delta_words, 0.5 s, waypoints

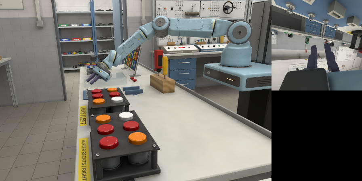R -260 252 1083, -67 53 -52, 73 34 -59, 18. Base. Camera 335, -1 28 96, 100 3 0

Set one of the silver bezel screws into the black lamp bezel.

R left 14 down 24 away 17 tipnear 3 cw 22 tipright 21 B500499500
